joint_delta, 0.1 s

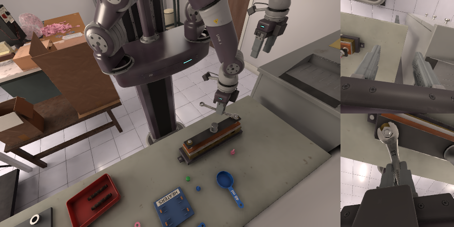R joints -48 38 32 83 0 27 21, 333 118 935, 0 -1 -100, 47 -88 0, 13. L joints 37 -6 33 119 0 35 -37, 269 349 1092, -1 -1 -100, -1 100 -1, 60. Torso joints 814. Base. Camera 632 -238 1436, -60 25 -76, 48 87 -9

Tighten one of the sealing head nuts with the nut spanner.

R488506496491498503589487 L500501500499500500500500 B500500500
